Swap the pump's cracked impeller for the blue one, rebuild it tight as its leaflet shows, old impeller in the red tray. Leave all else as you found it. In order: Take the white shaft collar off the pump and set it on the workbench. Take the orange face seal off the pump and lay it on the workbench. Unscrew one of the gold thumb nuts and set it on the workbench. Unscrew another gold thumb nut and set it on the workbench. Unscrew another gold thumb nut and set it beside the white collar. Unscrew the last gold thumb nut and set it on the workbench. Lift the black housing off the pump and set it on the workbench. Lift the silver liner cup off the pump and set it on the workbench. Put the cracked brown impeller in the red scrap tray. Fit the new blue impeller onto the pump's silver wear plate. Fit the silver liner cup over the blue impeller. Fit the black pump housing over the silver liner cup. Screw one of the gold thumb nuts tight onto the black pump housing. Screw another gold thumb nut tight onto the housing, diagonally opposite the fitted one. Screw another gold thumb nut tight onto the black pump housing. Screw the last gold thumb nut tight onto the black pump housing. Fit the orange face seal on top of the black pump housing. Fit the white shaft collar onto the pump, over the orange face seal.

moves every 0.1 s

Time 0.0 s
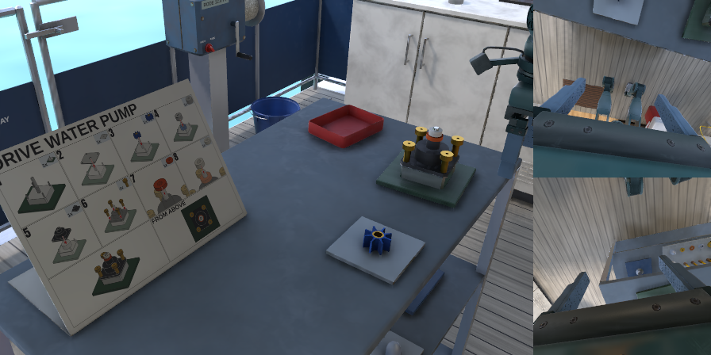C532 R669612484499600500439499421110e744563479 L596600427500600500561499579110e596578360

hold
R500498500 L500498500
R500493500e500493500 L500493500e500493500
R500487500e500486500 L500487500e500486500
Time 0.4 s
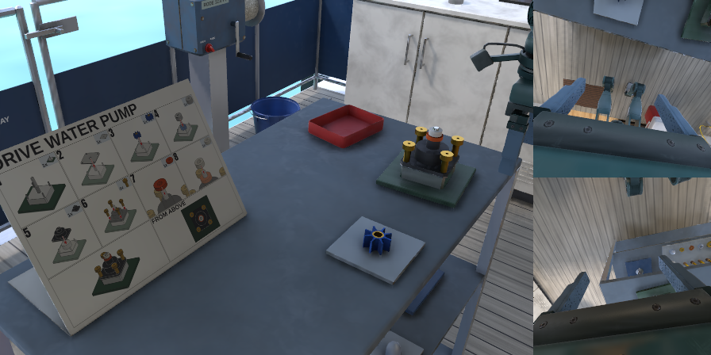C532 R669609484499600500439499421110e744562478 L596597427500600500561499579110e596577360

R500481500e500481500 L500481500e500481500
R500477500e500479499 L500477500e501479501
R500475500e499478499 L500475500e502477501
R500477500e500479500 L500477500e501478500
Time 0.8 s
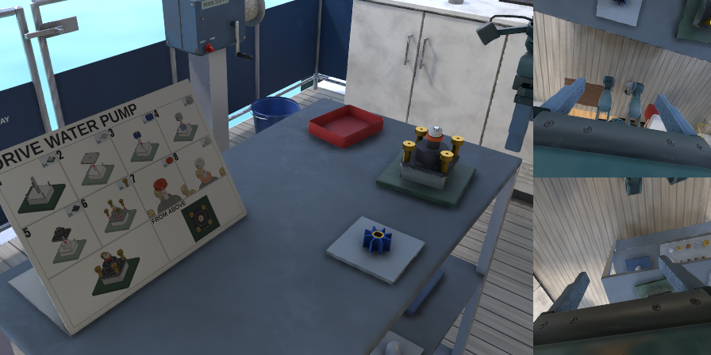C532 R669599484499600500439499421110e744553478 L596587427500600500561499579110e597568360

R500478500e500479500 L500478500e500479500
R500479500e500479500 L500479500e500479500
R500479500e500479500 L500480500e500480500
R500481500e500480500 L500481500e499480500
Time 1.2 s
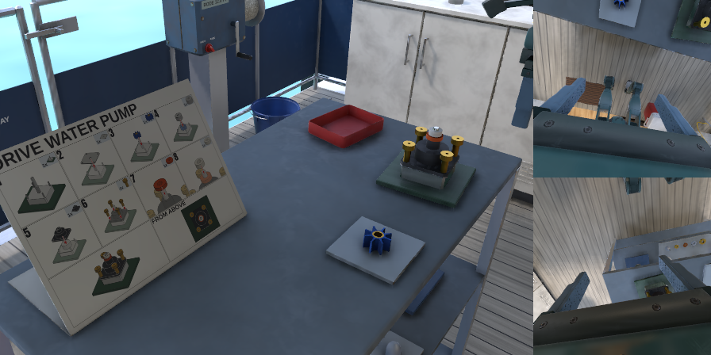C532 R669590484499600500439499421110e744544478 L596578427500600500561500579110e597559360

R500480500e500479500 L500480500e500480500
R500480500e500480500 L500480500e500480500
R500481500e500480500 L500481500e500480500
R500481500e500480500 L500480500e500480500
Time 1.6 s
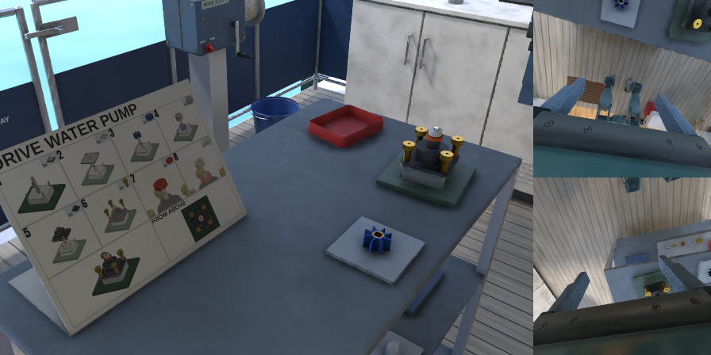C532 R669581484499600500439499421110e744535478 L596569427500600500561500579110e597550360

R500480500e500480500 L500480500e500480500
R500481500e500481501 L500481500e500481500
R500484500e500481501 L500485500e498482499
R500490500e500485502 L500490500e497487498
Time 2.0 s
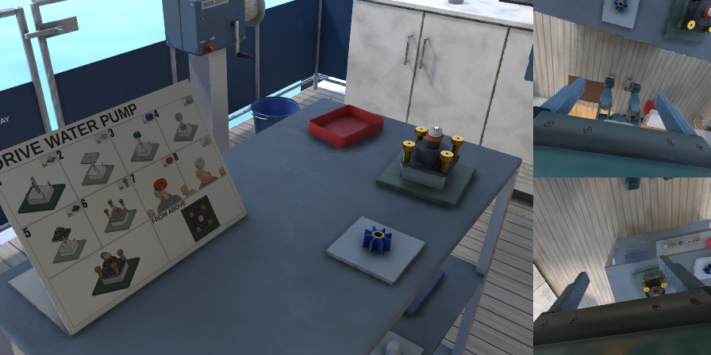C532 R669574484499600500439499421110e744527478 L596562427500600500561500579110e596542360

hold
hold
hold
L500499500
hold
